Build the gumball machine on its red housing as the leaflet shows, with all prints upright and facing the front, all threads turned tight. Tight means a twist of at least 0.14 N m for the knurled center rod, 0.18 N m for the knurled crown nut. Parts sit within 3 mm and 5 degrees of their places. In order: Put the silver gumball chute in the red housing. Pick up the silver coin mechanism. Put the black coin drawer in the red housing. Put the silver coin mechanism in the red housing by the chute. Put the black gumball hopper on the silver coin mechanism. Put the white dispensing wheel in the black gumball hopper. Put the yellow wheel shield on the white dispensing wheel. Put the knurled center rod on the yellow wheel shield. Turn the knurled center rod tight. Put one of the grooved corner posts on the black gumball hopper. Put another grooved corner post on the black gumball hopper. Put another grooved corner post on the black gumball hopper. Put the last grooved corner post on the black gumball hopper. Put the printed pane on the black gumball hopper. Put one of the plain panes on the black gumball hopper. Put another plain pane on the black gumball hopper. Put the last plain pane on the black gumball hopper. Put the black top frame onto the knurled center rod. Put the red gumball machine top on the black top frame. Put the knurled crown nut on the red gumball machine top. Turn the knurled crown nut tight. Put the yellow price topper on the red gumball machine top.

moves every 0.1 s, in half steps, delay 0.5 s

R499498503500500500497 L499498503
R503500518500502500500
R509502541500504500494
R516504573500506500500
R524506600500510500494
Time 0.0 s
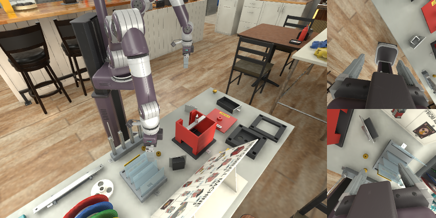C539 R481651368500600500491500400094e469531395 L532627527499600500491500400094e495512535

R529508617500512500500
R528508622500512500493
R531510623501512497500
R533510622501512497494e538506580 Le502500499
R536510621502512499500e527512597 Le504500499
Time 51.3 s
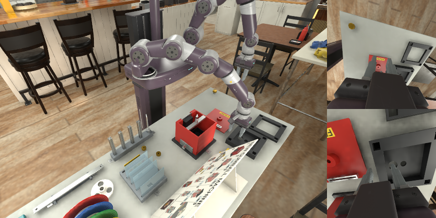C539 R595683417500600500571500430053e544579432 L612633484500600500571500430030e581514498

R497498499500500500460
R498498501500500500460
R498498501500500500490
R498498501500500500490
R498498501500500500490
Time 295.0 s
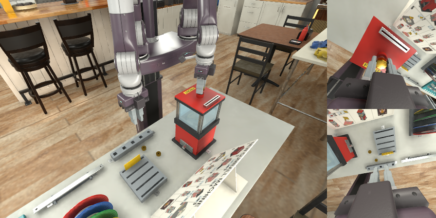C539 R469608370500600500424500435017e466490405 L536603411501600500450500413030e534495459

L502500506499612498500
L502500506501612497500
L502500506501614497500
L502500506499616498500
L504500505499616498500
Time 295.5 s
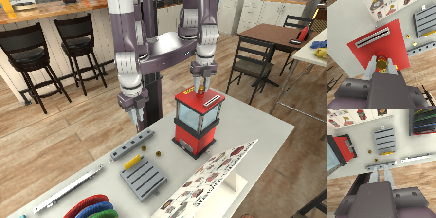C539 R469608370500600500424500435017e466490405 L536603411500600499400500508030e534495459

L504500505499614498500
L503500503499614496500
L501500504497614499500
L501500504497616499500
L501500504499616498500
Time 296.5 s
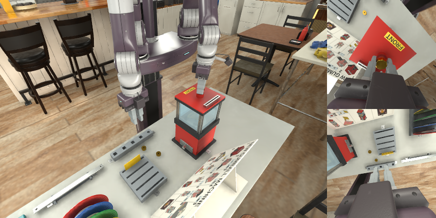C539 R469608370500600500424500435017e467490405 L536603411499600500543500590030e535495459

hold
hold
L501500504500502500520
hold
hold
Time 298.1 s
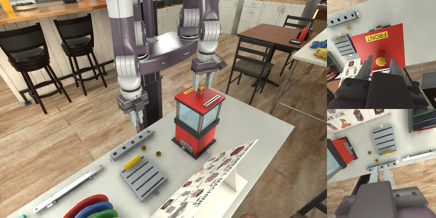C539 R468612370500600500418500443017e466493402 L537598411499600500595500530050e535493461

R476578505496568500500 L598512596502428499500
R475578503494568500500 L598512596502428499500
R476578505496570501500e477572462 L598512598503426497500
R478578504496568501500e478572459 L599512600503426497500
R482574503496558500500e479572465 L601512599501426497500
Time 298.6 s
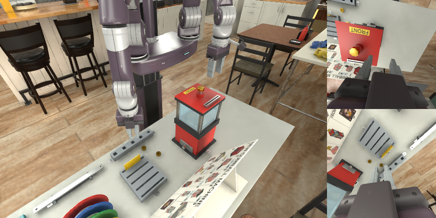C539 R461634371500600501400500504017e462511388 L558592431499600500566501575050e545484478

R485570501495546498500e479568478 L600512597502428499500e550506531
R493558503496530495500 L592510594504432499500e553506527
R498546501496516495500 L586510588504436499500e548508527
R500526500 L566508569503450497500e536512523
L548506548501464497500e525508516
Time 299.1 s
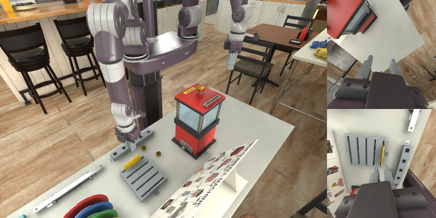C539 R455655371500600499421500561017e456530378 L582596455499600499507501600050e556483488

R499498503499500498500 L525502527501482497500e514504508
Le505502502
L500498504502498499500
hold
hold
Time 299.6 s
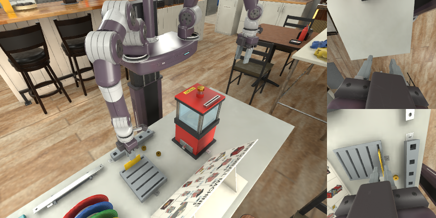C539 R454667371502600497434504575017e453540376 L602598474499600499458500591050e566485494

hold
R500514500
R499530498
R499534498
R499530498
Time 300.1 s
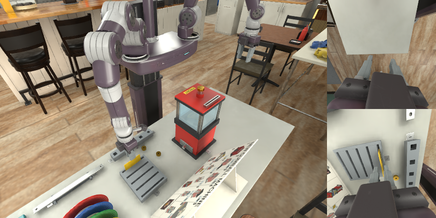C539 R454667371503600497434505575017e453540375 L605599478499600500450499587050e567486495

R500528500
R501524502
R501514504
hold
hold
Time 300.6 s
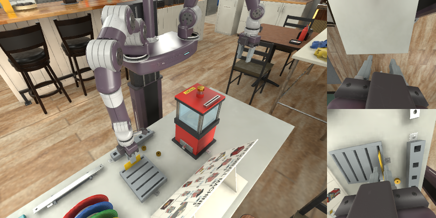C539 R454674370503600497434505575017e453547374 L605599478499600500450499587050e567486495

R498498501498500501483
hold
hold
hold
hold
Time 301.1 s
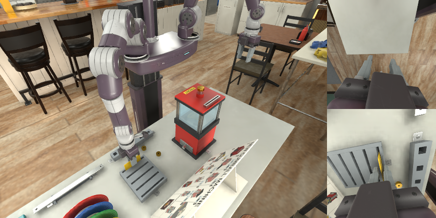C539 R454678371503600497434505575017e453551374 L605599478499600500450499587050e567486495

hold
R499470503
R497438503501500502500
R497412503501500504500
R498400505502500506500
R500392504
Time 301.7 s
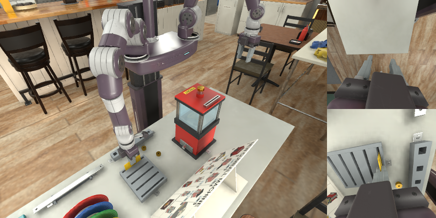C539 R454678370503600496434505575002e453551375 L605599478499600500450499587050e567486495

R499392503
R499392503e505398524 Le498500501
R499394503
R499394503
R499394503
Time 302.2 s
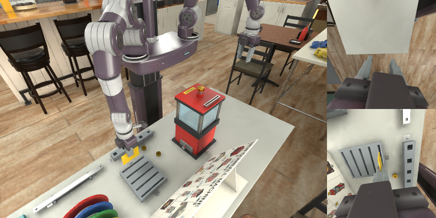C539 R454659371500600496433503575002e454535377 L605599478499600500450499587050e567486495

R504392505
R513392506
R535398513
R558408519
R587426527
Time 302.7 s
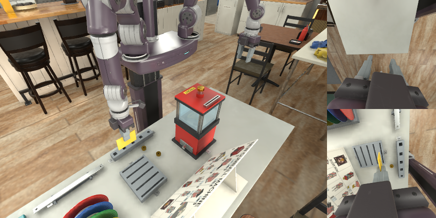C539 R454629371500600496433503575002e456503389 L605599477499600500450499587050e567486495

R608442532501500497500
R620452536
R623454538502500495500
R621456538
R621456538505500496500
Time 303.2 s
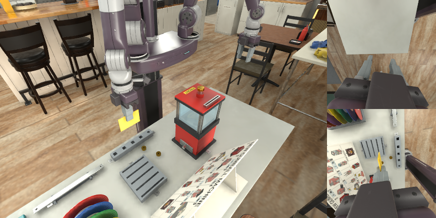C539 R465604374499600496434502575002e465484407 L605599478499600500450499587050e567486495

R621456538
R623456538
R623456538503500497500
R621456538
R621458538504502499500
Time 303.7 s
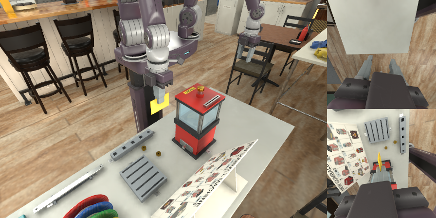C539 R493594382500600496434503575002e476479418 L605599478499600500450499587050e567486495

R616462538
R597484530
R575510523
R546536515 L498498501
R522550507501500497500
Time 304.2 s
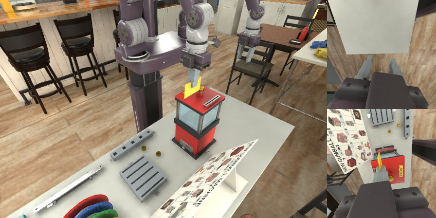C539 R528581392500600498434501575002e489478426 L605599478499600500450499587050e567486495

R505554502
R498548501
R496530501 L496498501
hold
hold
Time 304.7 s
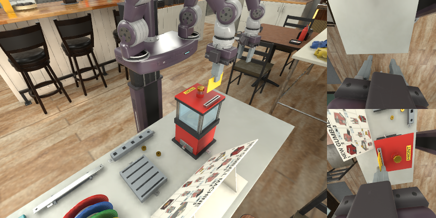C539 R545584397499600499434500575002e498482426 L606599478499600500450500587050e567486495

R498498501
hold
hold
hold
hold
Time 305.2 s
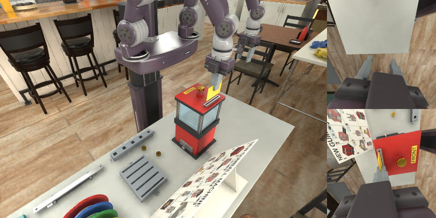C539 R546593397500600500434500575002e503487423 L605599478499600500450500587050e567486495

hold
R496498500
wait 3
R496514501
R496528501501500502500
R496530500
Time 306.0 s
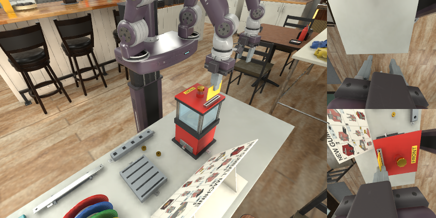C539 R546593397500600500434500575002e503487423 L605599478499600500450500587050e567486495

R497522499
R498512501
R496504501
hold
hold
R497502499503500501500
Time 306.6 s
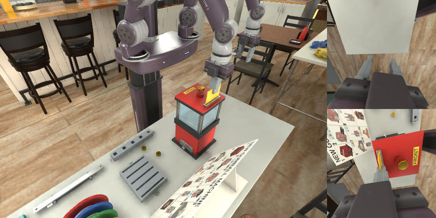C539 R546598397499600500434499575002e506489421 L605599478499600500450500587050e567486495

R499504498506500504500
R501506497
R499508498501500502500
hold
hold
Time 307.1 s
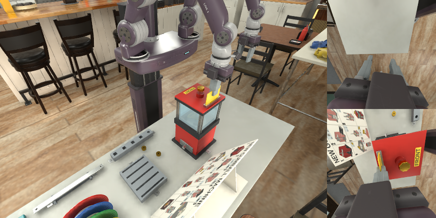C539 R546599397500600500434500575002e506490421 L605599478499600500450500587050e567486495

hold
hold
R497500499500500500515
hold
R498498501
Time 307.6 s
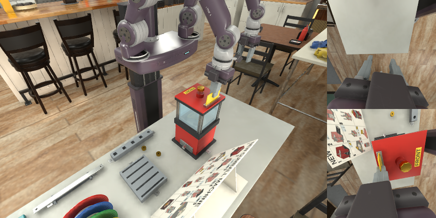C539 R546600397497600503434496575002e508492420 L605599478499600500450500587050e567486495

hold
hold
hold
hold
R496474500
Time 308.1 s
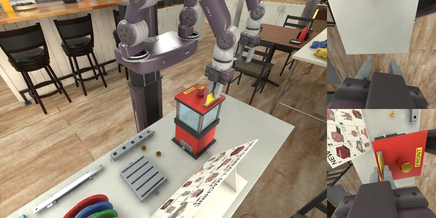C539 R546601397497600503434496575017e508492420 L605599478499600500450499587050e567486495

R487450499500500500513
R454442498
R419450496498500501514
R395466492
R388478491501500502506
R408486494
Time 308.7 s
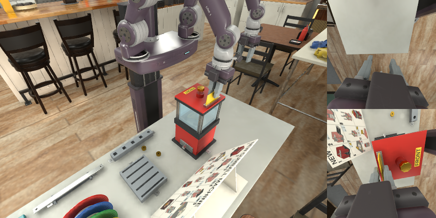C539 R546597396497600503434496575018e505489421 L605599478499600500450499587050e567486495

R435490497
R465494498501500502500
hold
hold
R498500501
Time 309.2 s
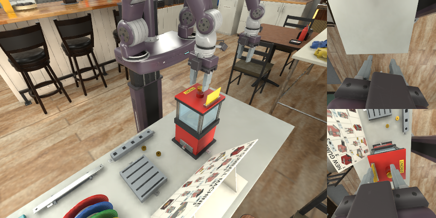C539 R526588395498600502434497575050e491480424 L605599478499600500450500587050e567486495

hold
hold
hold
hold
hold
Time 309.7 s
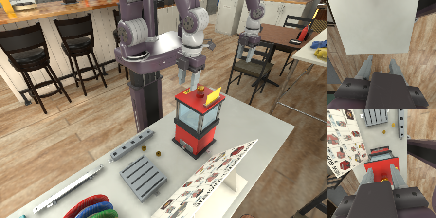C539 R518587395497600503434496575050e486478425 L605599478499600500450499587050e567486495

hold
hold
hold
hold
hold
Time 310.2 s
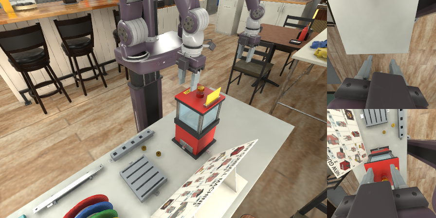C539 R518587394497600503434496575050e486478425 L605599478499600500450499587050e567486495

hold
hold
hold
hold
hold
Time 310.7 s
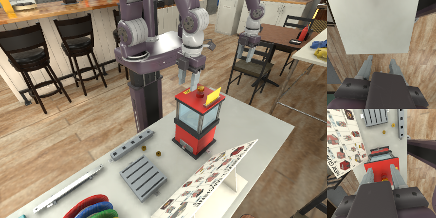C539 R518587394497600503434496575050e486478425 L605599478499600500450499587050e567486495

done
